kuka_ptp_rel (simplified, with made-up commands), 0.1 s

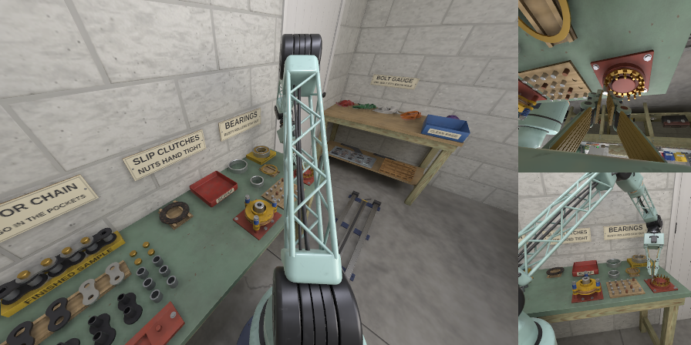R joints 52 51 81 -19 84 -22, 388 -640 83, -60 25 -76, -38 -93 0, 13. Torso joints 27. Base. Camera 36 144 670, 51 -60 -61, -76 -65 0

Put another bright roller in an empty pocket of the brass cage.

PTP_REL {A1 0.00, A2 0.20, A3 0.05, A4 -0.01, A5 -0.24, A6 0.08}
GRIP(8.8)
